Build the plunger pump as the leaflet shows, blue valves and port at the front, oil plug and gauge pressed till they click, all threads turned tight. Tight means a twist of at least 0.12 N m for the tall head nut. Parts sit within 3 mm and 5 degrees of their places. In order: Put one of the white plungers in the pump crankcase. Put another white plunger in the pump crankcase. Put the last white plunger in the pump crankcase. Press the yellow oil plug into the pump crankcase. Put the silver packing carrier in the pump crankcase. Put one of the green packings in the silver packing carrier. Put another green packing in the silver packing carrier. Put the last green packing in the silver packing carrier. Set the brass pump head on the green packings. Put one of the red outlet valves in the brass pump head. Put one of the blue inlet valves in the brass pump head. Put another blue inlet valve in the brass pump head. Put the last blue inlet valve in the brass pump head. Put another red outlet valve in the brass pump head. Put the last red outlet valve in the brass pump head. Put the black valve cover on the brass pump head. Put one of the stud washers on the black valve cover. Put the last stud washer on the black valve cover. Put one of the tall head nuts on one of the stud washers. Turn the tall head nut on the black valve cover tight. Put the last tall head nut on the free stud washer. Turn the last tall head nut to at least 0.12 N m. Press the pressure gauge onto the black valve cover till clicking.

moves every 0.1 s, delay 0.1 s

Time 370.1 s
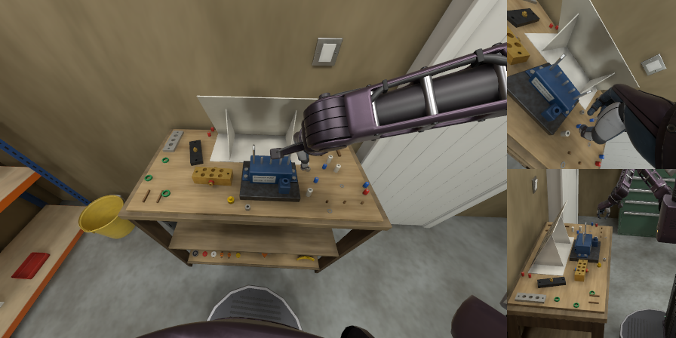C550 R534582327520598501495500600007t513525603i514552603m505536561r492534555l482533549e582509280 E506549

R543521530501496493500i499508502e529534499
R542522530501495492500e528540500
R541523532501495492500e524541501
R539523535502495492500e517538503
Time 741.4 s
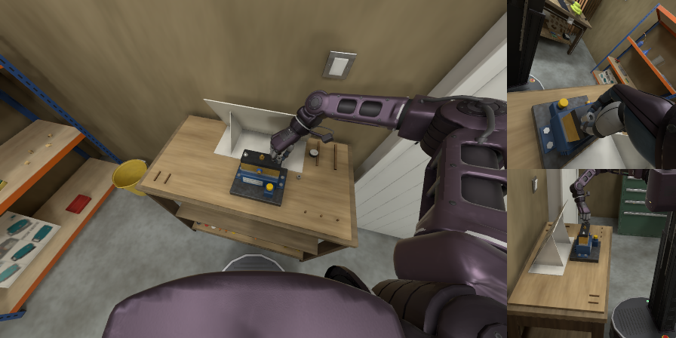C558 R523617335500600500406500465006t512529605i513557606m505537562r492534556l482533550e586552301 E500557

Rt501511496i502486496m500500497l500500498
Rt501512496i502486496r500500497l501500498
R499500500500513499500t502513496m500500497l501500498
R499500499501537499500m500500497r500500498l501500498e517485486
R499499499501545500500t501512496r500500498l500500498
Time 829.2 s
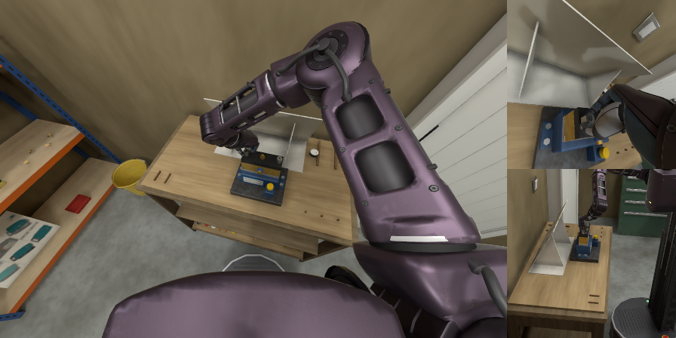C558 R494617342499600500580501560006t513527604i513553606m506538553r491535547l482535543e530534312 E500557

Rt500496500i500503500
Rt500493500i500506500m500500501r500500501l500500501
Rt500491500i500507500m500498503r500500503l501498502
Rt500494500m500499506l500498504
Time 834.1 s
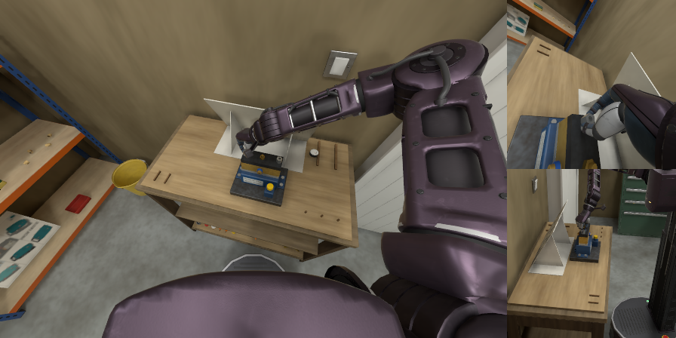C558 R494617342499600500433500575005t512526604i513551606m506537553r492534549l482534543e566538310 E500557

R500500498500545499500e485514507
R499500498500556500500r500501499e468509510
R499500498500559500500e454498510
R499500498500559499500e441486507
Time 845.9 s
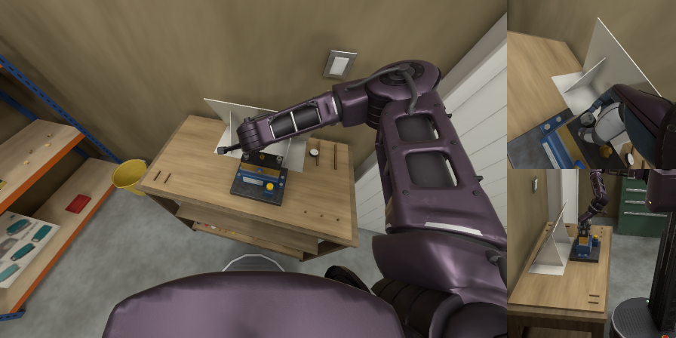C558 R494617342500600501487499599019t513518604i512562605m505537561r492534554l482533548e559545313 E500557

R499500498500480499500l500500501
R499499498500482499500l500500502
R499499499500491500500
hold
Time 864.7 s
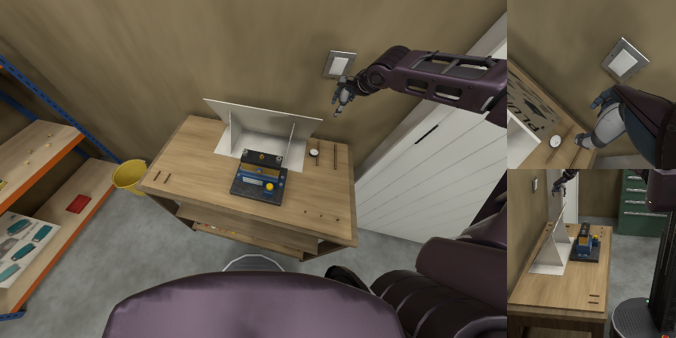C558 R570595371488599501510500599034t513508605i513571605m505537562r492534555l482533550e599537287 E500557

R500545500500488501500
R499546500500489502500
R500546499500490502500
R500546499500490501500
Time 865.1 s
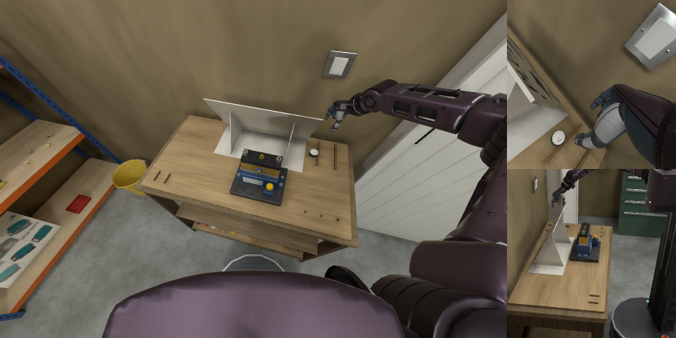C558 R572614372486599499493500600034t513508605i513571605m505537562r492534555l482533550e599547289 E500557

R499545499501489501500
R498545500501489501500
R500544500500489501500
R499541499500490501500
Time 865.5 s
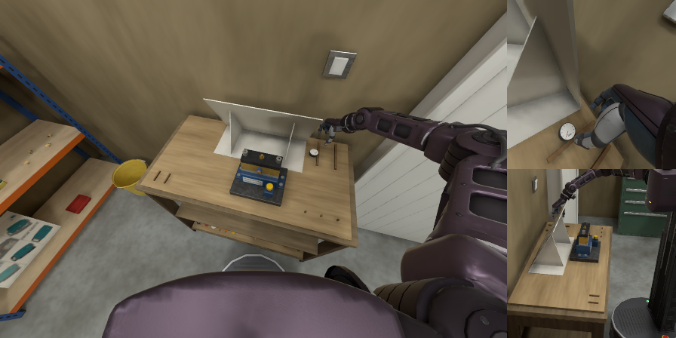C558 R572635373484599496476500597034t513508605i513571605m505537562r492534555l482533550e594567293 E500557

R499531499501493501500
R499520499501496500500
R499509499
R499504499
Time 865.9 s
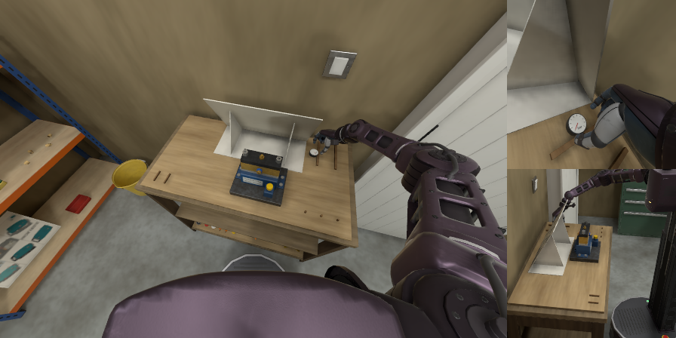C558 R572647372483598495468500595034t513508605i513571605m505537562r492534555l482533550e590575293 E500557

hold
hold
hold
R499499499500499500500
R499500498t500502500i500499500
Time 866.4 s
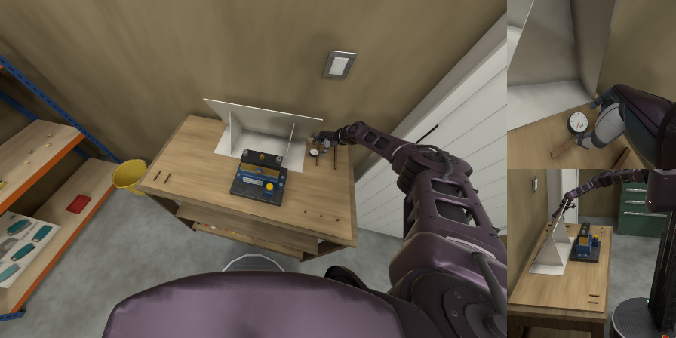C558 R572648373484599495467500594034t513508605i513571605m505537562r492534555l482533550e589576294 E500557

R497507499t500501500i500498500
R496514499
R495518499i500499500
R495516499t500505500i500495500
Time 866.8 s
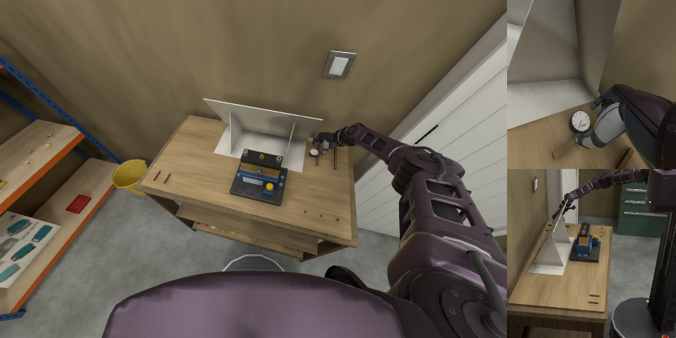C558 R571651373483598494466500594032t513509605i513570605m505537562r492534555l482533550e587579294 E500557

R496510498
R498504498i500495500
Rt500504500i500495500
Rt500504500i501500500
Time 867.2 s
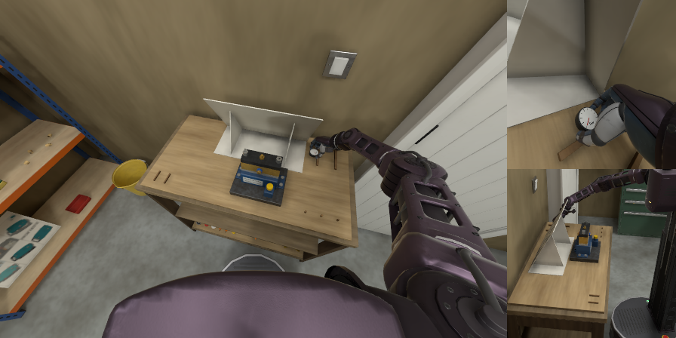C558 R570656372483598495467500594025t513513605i513565605m505537562r492534555l482533550e584582295 E500557

Rt500504500i500501500
Rt500510498i501488498m500500499r500500499l500500499
Rt501522494i502475493m500500497r500500497l500500498
Rt503531489i505467488
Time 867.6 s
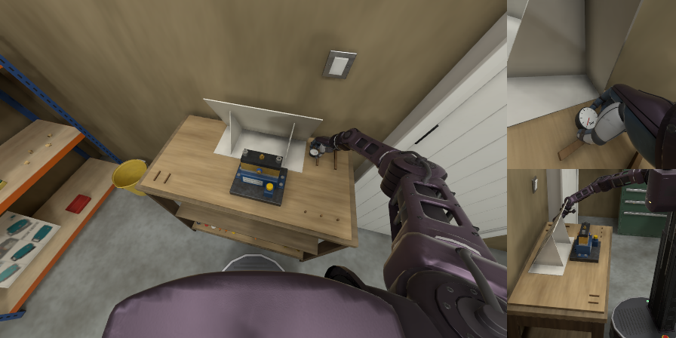C558 R570656372484598495467500594022t513516605i513564605m505537562r492534555l482533550e584582295 E500557

Ri505469489m500500497l501500498
R499499499t503532488i506468488m500500497r500500498l501501498
Rr500500498
Rm500500497r500500498l500500498
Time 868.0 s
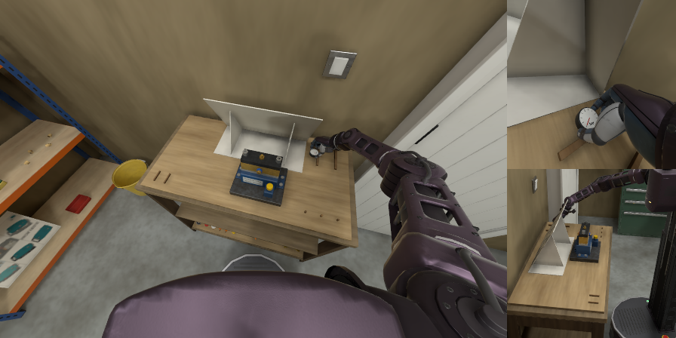C558 R570656372484599495467500594020t513517604i512562605m505537558r492534552l483533547e584582295 E500557

hold
Rt502531489m500500498r500500498l500500498
Rm500500498r500500498
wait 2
Rm500501499r499501499l500501499
hold
R499495499
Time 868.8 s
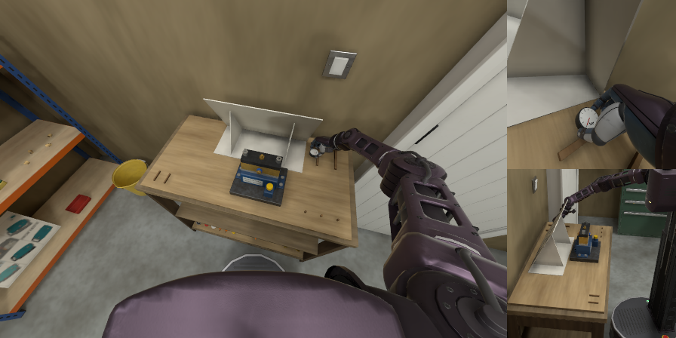C558 R570656372484598495467500594020t513517604i512562605m505537553r492534548l482534544e584582295 E500557

R499486499500501500500e509486500
R499473499500504500500t501532489r500501499l500501499
R500460499500507500500
R499452498500509500500
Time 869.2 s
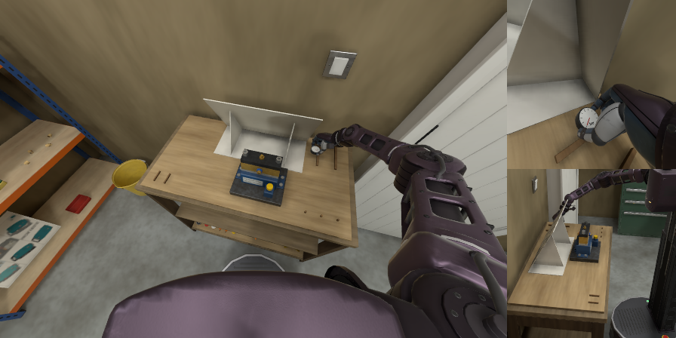C558 R570649372484599495470500595020t513517604i512562605m505538553r491535547l482535543e588577294 E500557

R499446498500511500500
R498445498500512500500e514449495
R498444498499513500500e511455494
R498443498499513501500e510462489
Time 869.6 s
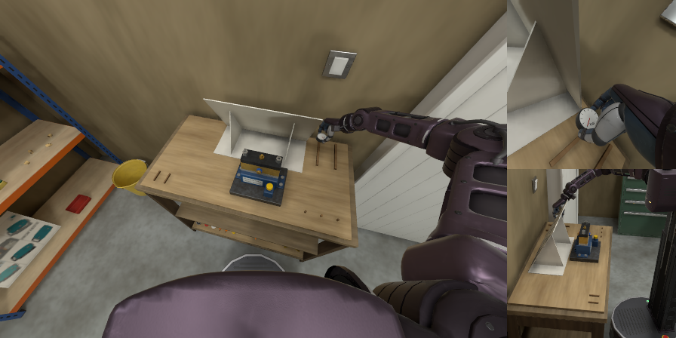C558 R570627372483599498485499599021t511517604i512562605m505538553r491536547l482535543e596558292 E500557

R497443498500513501500e509469488
R493444498500513500500e505471491
R487445497500513500500e501471494
R480447496499513500500e497472497
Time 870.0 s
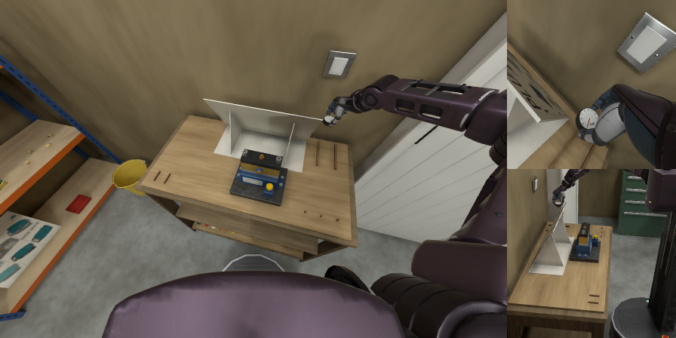C558 R569605372483598501504499600021t511517604i512562605m505538553r491536547l482535543e599544288 E500557

R473450494499513500500e493473500
R468453494500512500500e489473503
R464457493500512500500e485473505
R463460493500512500500
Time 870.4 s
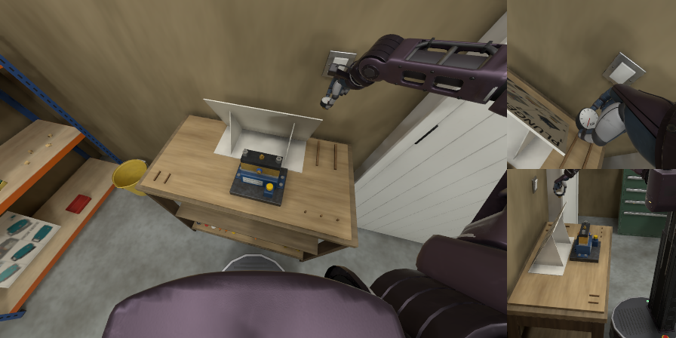C558 R558585370483598504521499598021t511517604i512562605m505538553r491536547l482535543e597532288 E500557

R464462493500511500500
R469468493500509500500
R476475494500507500500
R485485496499505500500
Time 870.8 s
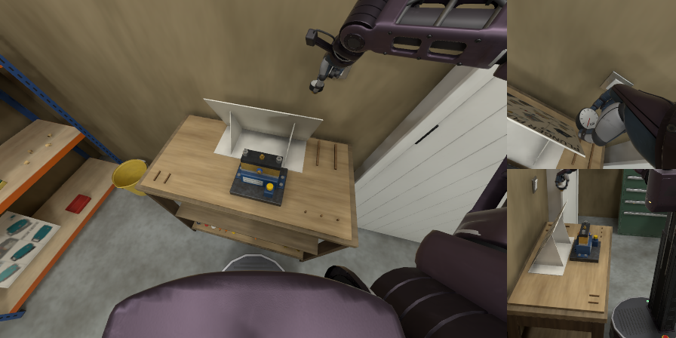C558 R545571367484598507536499593021t511517604i512562605m505538553r491536547l482535543e590522291 E500557

R493492498
hold
hold
R499500499
R499504499e500503499
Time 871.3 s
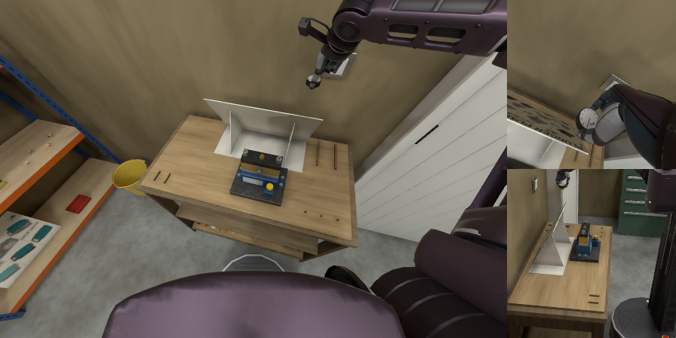C558 R543568367484598507539500592021t511517604i512562605m505538553r491536547l482535543e586520292 E500557

R498511499e500510499
R499517499e500517499
R499517499e501518499
R499512499e501513499
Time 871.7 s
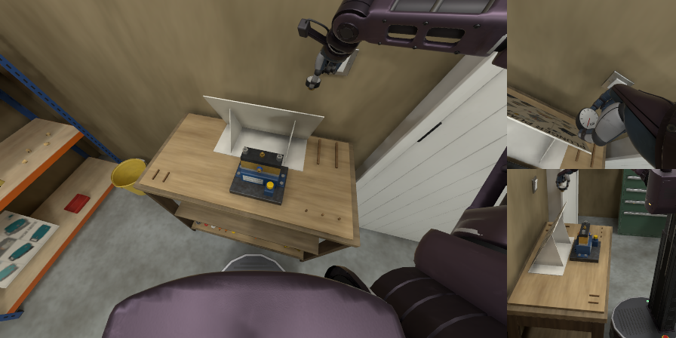C558 R543568367484599507539500592021t511517604i512562605m505538553r491536547l482535543e586519292 E500557

hold
hold
hold
hold
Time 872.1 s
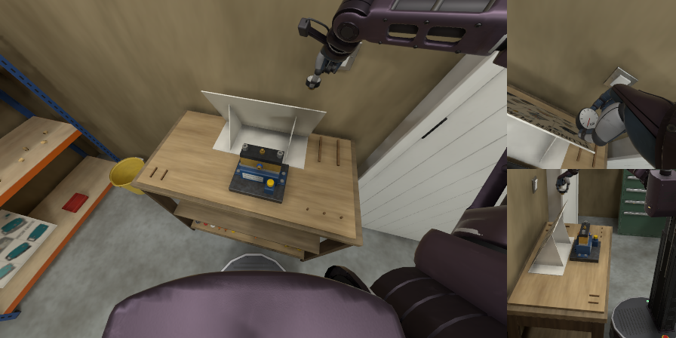C558 R542568367484598507539500592021t511517604i512562605m505538553r491536547l482535543e586519291 E500557

R493504494500504500500
R485510487500509500500
R476516480500514500500
R470520476500517500500e478492511
